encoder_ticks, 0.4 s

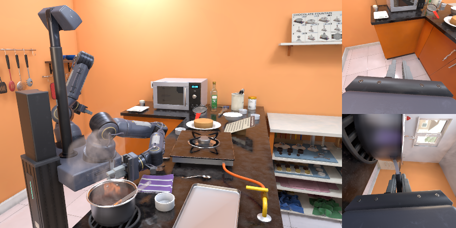R joints 12 103 -92 129 26 48 -7, -71 -418 967, -99 12 -7, -8 -12 99, 14. L joints -33 35 -108 143 109 72 -146, 346 398 1024, 83 10 -54, 8 -99 -7, 16. Torso joints 546. Base. Camera -585 -1184 1430, 73 64 -24, 65 -76 -1
2185,3221,998,3511,2349,2597,1973,14,1675,2452,816,3680,3284,2865,387,16,546,0,0,2048

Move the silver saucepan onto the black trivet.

2186,3225,1000,3507,2350,2600,1978,54,1674,2452,816,3680,3284,2865,387,16,546,0,0,2048
